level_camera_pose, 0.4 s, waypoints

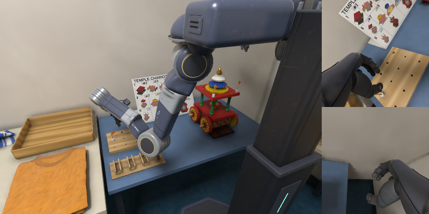R 518 222 1111, 0 100 -1, 16 1 99, 42, tips 15 18 124, 23 76 125, 6 75 125, -10 40 66, -21 39 60. L -222 519 754, 1 100 0, -15 0 -99, 24, tips 15 -27 124, 24 -66 125, 6 -67 125, -10 -40 66, -22 -39 59. Base. Camera 625, -1 49 87, 100 2 0
R629556528500600499516501599042t500500500i500500500m500500500r500500500l500500500 L444630439501600500485500401024t500500500i500500500m500500500r500500500l500500500 B500500500

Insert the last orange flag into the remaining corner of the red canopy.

R629556528500600500515500599042m500499501r500500499 L431635437501600500493500400023i500499500r500500499l500500501 B500499500
